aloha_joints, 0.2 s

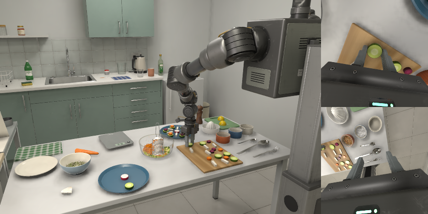R joints 111 35 -117 110 -70 11 -15, 500 -259 372, 0 0 -100, -3 -100 0, 60. L joints 65 16 -112 63 -54 -9 -22, 520 189 27, 0 0 -100, 33 -95 0, 38. Torso joints 896. Base. Camera -655 866 665, 88 -37 -29, -39 -92 -1
[1.130, 0.271, -1.953, 1.099, -0.942, -0.163, -0.379, 0.34, 1.939, 0.603, -2.040, 1.928, -1.230, 0.195, -0.253, 0.55, 0.896, 0.000, 0.000, 0.000]

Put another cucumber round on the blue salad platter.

[1.188, 0.345, -1.929, 1.262, -1.000, -0.200, -0.304, 0.31, 1.941, 0.603, -2.039, 1.931, -1.231, 0.196, -0.250, 0.55, 0.896, 0.000, 0.000, 0.000]
